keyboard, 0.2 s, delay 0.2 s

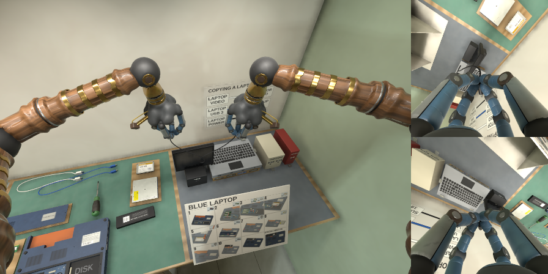R 131 555 537, -13 99 12, -99 -13 -1, 3, tips 0 -10 176, 12 -1 177, 2 12 177, -13 -2 179. L -138 554 536, 12 99 12, -99 12 1, 8, tips 0 13 178, 12 0 177, 1 -15 178, -13 1 178. Base. Camera 951, 0 74 68, 100 0 0

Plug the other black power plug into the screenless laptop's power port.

R> a2 r1 s2 x3 L> a2 r1 s2 x8 B -1 1 0.0
